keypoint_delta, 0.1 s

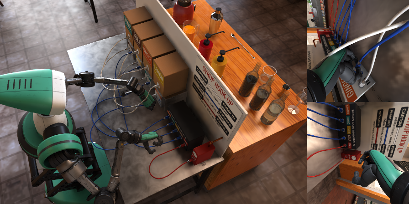R 21 1178 500, 54 68 -50, 67 1 74, 15, tips 17 26 107, 17 68 108, 7 44 74, -10 40 66, -21 39 59. L -10 1338 888, 49 77 41, -34 -27 90, 2, tips 18 -35 107, 19 -59 108, 7 -46 63, -10 -44 56, -22 -42 51. Base. Camera 2192, 0 83 56, 100 0 0

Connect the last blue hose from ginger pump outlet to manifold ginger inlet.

R500500500503500503497500496t500500500i501501500m500500500r500500500l500500500 L502498502501501497498499505t503477485i503521485m500500500r500500500l500500500 B500500500
